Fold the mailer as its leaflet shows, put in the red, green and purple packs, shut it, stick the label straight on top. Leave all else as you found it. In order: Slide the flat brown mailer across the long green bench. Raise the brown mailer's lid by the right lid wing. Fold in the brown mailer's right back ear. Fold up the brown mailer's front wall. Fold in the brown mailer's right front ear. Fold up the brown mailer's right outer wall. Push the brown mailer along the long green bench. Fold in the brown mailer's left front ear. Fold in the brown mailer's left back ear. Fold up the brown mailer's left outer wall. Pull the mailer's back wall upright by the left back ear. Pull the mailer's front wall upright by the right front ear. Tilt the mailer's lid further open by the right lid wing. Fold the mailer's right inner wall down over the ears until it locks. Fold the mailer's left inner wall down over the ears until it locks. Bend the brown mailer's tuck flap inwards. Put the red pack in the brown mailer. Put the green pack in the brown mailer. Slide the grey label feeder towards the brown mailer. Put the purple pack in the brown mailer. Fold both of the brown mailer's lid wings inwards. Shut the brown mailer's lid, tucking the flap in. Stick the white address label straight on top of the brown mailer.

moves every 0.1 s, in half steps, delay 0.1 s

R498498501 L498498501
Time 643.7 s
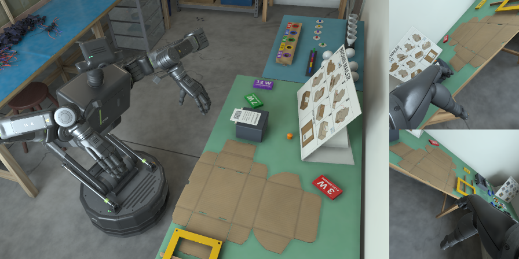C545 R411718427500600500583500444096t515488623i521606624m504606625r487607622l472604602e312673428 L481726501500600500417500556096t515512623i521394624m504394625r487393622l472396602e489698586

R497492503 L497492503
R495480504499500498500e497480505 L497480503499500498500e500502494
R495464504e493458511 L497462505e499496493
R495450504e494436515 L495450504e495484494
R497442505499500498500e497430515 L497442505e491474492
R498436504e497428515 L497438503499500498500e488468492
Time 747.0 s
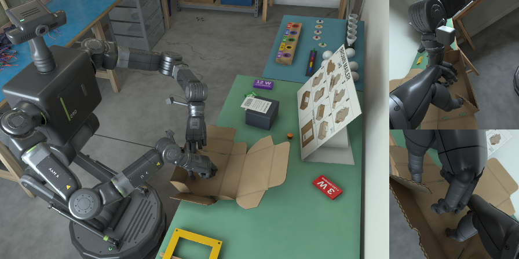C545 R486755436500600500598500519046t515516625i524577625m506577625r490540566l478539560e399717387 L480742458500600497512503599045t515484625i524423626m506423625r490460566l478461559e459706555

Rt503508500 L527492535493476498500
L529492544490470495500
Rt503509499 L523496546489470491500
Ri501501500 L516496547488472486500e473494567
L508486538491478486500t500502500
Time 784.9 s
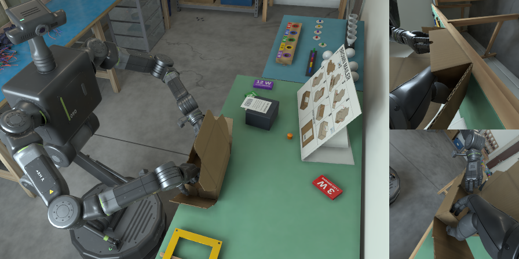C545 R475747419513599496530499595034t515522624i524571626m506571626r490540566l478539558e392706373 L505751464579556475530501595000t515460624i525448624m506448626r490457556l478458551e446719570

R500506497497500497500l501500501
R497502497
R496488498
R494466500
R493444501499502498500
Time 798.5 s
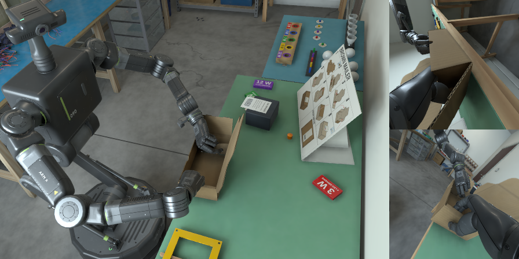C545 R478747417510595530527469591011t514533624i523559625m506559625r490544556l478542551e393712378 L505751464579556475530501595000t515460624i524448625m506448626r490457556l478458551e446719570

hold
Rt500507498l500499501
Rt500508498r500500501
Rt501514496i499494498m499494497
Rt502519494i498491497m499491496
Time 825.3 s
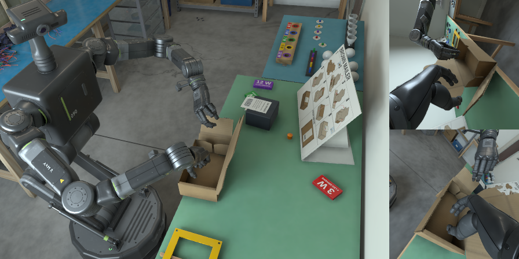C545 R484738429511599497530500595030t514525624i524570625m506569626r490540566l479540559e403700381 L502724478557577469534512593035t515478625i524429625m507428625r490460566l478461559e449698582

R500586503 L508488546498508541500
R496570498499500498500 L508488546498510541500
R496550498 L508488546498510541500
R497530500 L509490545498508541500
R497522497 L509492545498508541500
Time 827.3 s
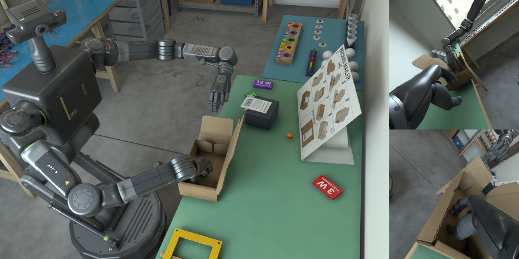C545 R485755432514599496530499596029t515524624i523566625m506569626r490540566l479540559e402709385 L505730502488591461528541587035t515478625i524429625m507428625r490460566l478461559e453700575

R496522493 L486502449
Rt499501500i501513502 L483482446
Ri501513502 L484470448
Ri501513502 L484466448
L484468448e510488487
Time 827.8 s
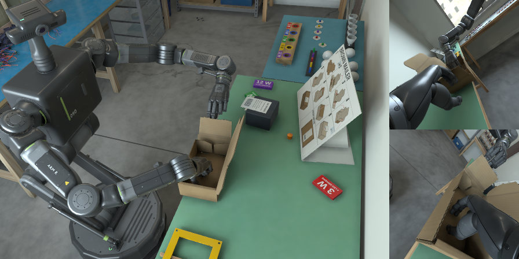C545 R485755432514599497530499596030t515524624i523568626m506569626r490540566l479540559e402709384 L502734491488591461527541587034t515478625i524429625m507429625r490460566l478461559e454703571

Ri501513501 L483474446
Ri501514501 L483482443
L482490442
L482496442m499500500
Ri502513502 L482502442
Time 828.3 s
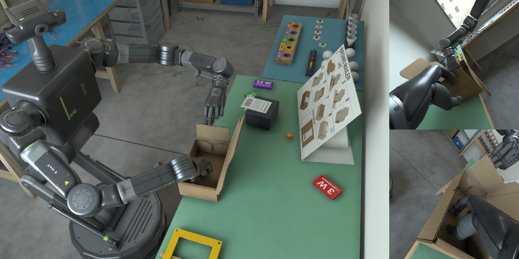C545 R485755431513599497530499596030t515524624i523569625m506569626r490540566l479540559e402709384 L498728479488591461528541587034t515478625i524429625m507429625r490460566l478461559e456702567

L484514448
L488526455
L490536467
L493538477
L495530488i500498501e500506494
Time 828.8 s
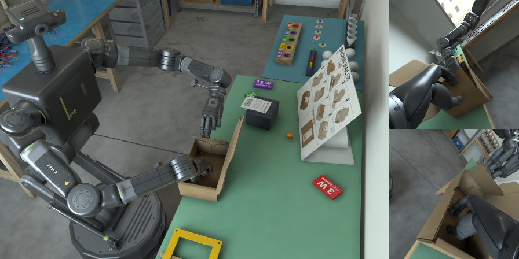C545 R485755431514599497530499595030t515524624i524569625m506569626r490540566l479540559e402709384 L495732467488591461527541587034t515478625i524430625m506429625r490460566l478461559e457705561

Le502500499
Ri501514503 L500506500
hold
hold
L499512498504500499500
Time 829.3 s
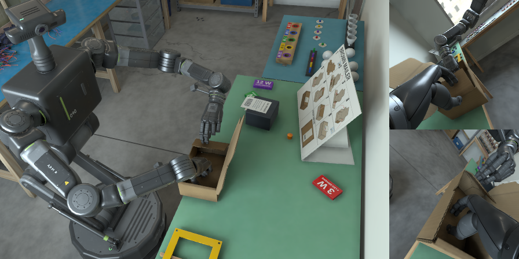C545 R485755431514599497530499595030t515524624i524569625m506569626r490540566l479540559e402709384 L494735466488591461527541587035t515478625i524428626m506429625r490460566l478461559e457706560

L497524497509500498500i500501500
L496536495515500496500
L498538494522500495500
L498536491529500491500m501501500
Ri501514501 L498530491535500489500
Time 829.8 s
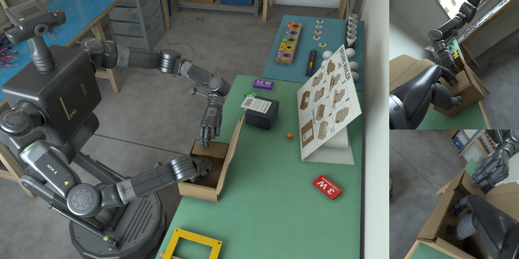C545 R485755431514599497530499595030t515524624i524569626m506569626r490540566l479540559e402709384 L493741465490594468528533590035t515478625i524429626m506428625r490460566l478461559e458706559

L498524491538500489500
L499522493538500489500
Ri502514501 L499520493539500488500i501498500
L498520494539500488500i501496501
L498520494539500488500i501494501e519464458
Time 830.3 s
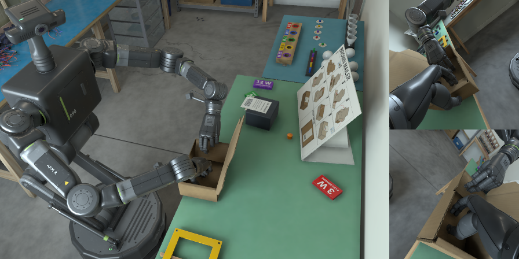C545 R485755431514599497530499596030t515524624i523569625m506569626r490540566l479540559e402709384 L493746465499600496530504595032t515478625i523433624m507429625r490460566l478461559e462700552

L498520494539500488500i501493501e517468452
L500518497539500488500
L499516496538500489500i500495501
Ri501513502 L502512499533500490500i499501500
L502508499526500491500m499500500
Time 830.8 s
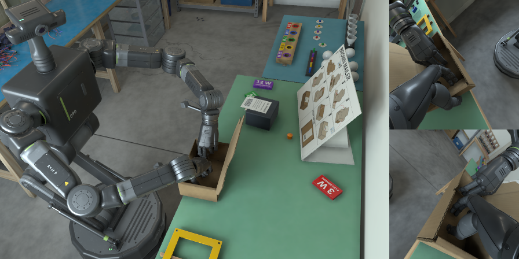C545 R485755431514599497530499595030t515524624i524570625m506569626r490540566l479540559e402709384 L493750464509596527529471591036t515478625i524426625m507429625r490460566l478461559e465693541

L501504502516500494500i500503500
hold
Ri501513503 Lt500498499
hold
Lt501497500
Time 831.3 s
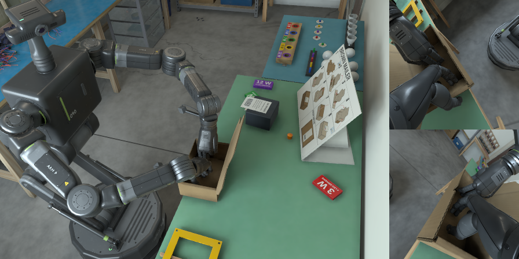C545 R485755431514599497530499596030t515524624i524570625m506569626r490540566l479540559e402709384 L493751465512591539527459587037t515479625i524428626m506428625r490460566l478461559e465691536

Ri501513502 Lm500501501
Lt500496500i500503500m500502500
L501504502t500491498i499506499m500504499r500500498l501499498
L503506503r500500497
Ri502513501 Lt500495499i499503499m500503499l501499497
Lt500498500m500502500r500500497
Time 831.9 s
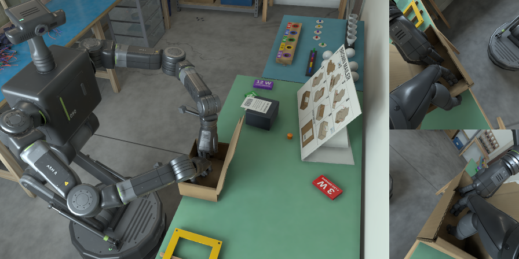C545 R485755431514599497530499596030t515524624i524569626m506569626r490540566l479540559e402709384 L493751465512592538527460587032t515476624i524430626m506428625r490460565l479460558e465691536

Lr500500497l500500498
Lt500496499m500503499r500500497l500500498
L501504502504500499500t501486497i500507499m500507498r500499498
Ri501513501 L501504502509500498500t502472491i499514496m500514495l500499498
L501504502509500498500t504462484i498521493m499520492r500499498
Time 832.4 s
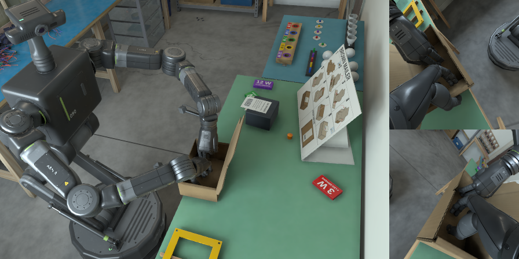C545 R485755431514599497530499595030t515524624i524569626m506569626r490540566l479540559e402709384 L493751465512591538527460587031t515475623i524430625m506429625r491460560l479460554e465691536

L503504503m499521492l500499498
L501502502t503467487i497519494r499499498l500499498
L500500497t503469486i498515495m500513495r499499498
L499498496t503470486m500510497
L497498497503500500500t503469486i499513496m500511497r500499498l500500499
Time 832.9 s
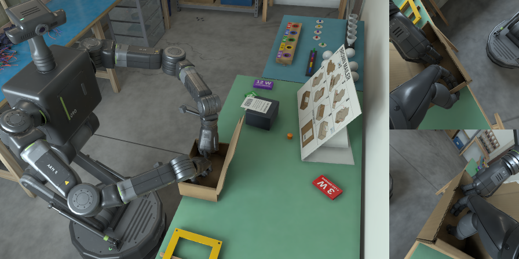C545 R485755431514599496530499596030t515524624i524569625m506569626r490540566l479540559e402709384 L494751467513590541527457586007t516464621i522443622m506442621r490458558l478458552e465691536

L499498498t503469485
Rt501500500 Lm499512496r500499499
L498498501497500503500t502469485m499513495
Ri502514503 L500496503485500504500i497514494
L501494504481500506500
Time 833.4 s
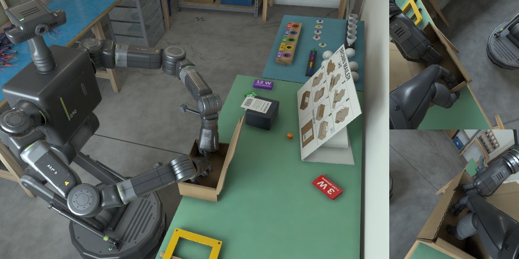C545 R485755431514599497530499595030t515525624i524570625m506569626r490540566l479540559e402709384 L494751467512592538527460587007t516463622i524442624m505441622r490458556l478458551e466691537

L501496502487500503500
Ri501514502 L500496500t503468483i497519492m500517492
Rt499500500
hold
hold
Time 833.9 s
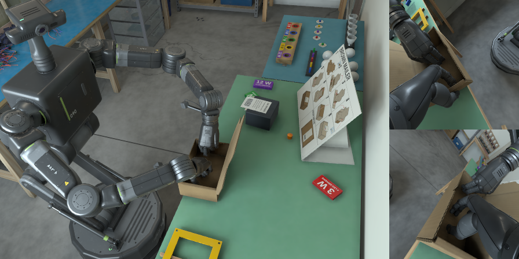C545 R485755431514599497530499595030t515525624i524569626m506569626r490540566l479540559e402709384 L494750467510595530528468590006t515462622i520443624m508442623r490458556l478458551e465693542

hold
Ri501514501
hold
Lt502467483i500519492m497517491
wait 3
Li502520490
hold
L503496500494500502500t502473488i503517493m499513494r500499499
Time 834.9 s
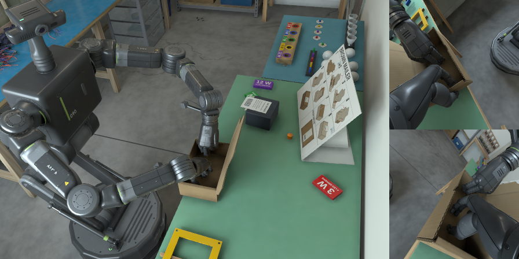C545 R485755431514599497530499596030t515525624i524570625m506569626r490540566l479540559e402709384 L494750467509595531528468590005t513462622i518443624m506442624r490458556l478458551e465693542

L503490503481500506500t501480492i504513495m499509496
L502486506469500510500t499487496i504509497m500506498
L501484507462502511500t498491497i501505498m500504498
Ri501513502 L501482507461502512500t497494498i500504498m500504498e488520547
L501482507461500512500t498495498i499503499m500503498
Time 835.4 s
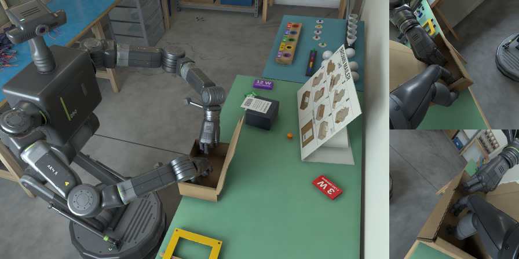C545 R485755431513599497530499596030t515525624i524569625m506569626r490540566l479540559e402709384 L494749467504599515530485594006t514463623i524442625m506442624r490457555l478458551e463696548

L501484507461500512500t499494498i499504499m500504498
L502488509459500514500m500503499
L504492507467500510500t500495499
Li500503499
Lt501496499
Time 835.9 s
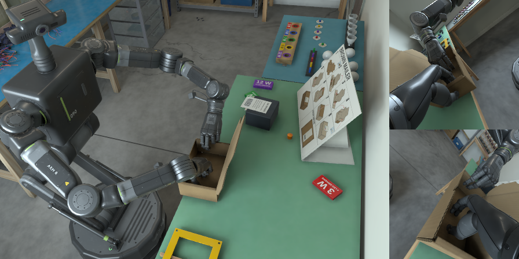C545 R485755431513599497530499596030t515525624i524569625m506569626r490540566l479540559e402709384 L494748467495599486530515594007t513464623i524442625m506442624r490457555l478458551e459703557

Lr500500501
hold
L498494501t500493498i499504499m500504498r500501501l501500501
Lt501485495i498508498m500508497r500501501
Lt503478491i497512496m500511495
L498496501
Ri502513502 L498500501503500500500t503478491i497512495m499512494r500499499l500500499
L498504501504500499500
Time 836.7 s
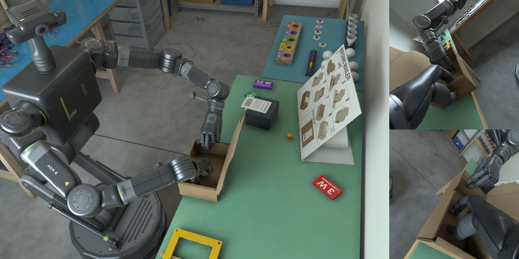C545 R485755431514599497530499596030t515525624i524569625m506569626r490540566l479540559e402709384 L494748468494598481530520593004t513463623i524444625m506443625r490458557l479458552e459704558

L498510501506500498500
L497518503506500498500t504478491i498512495
L497524503507500499500
L497528503510500499500
L497534503510500499500
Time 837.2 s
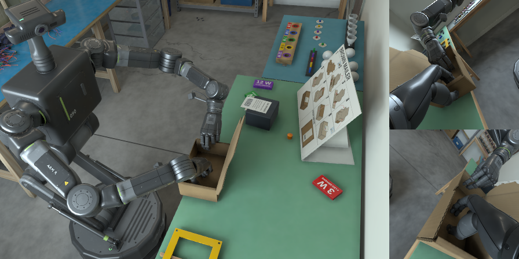C545 R485755431514599497530499595030t515525624i524570625m506569626r490540566l479540559e402709384 L494748468496599485530516594004t513462623i523444625m505443624r490457556l478458551e459704557

L495538504510500499500
L495540504510500499500t505478491m500511495
Ri502512502 L495540504
L495540504507502502500
hold
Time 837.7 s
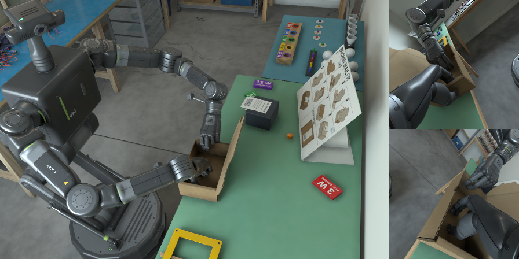C545 R485755431514599496530499595030t515525624i523570626m506569626r490540566l479540559e402709384 L494749467498599489529511595004t513462623i523444625m505443624r490457556l478458551e460703556

Ri502512502 L497540505
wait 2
R499520498i503512501 L495534504t505480493m500510496
R499518498 L497526503t504482493i498511496m500509496
R499512498 L498518501t504483494
R502508499 L503510500t504483494i498510497m500508497
R507506496497500503500 L512504495t504484495
R519504494i502510501 L521500490i498509497e509490477
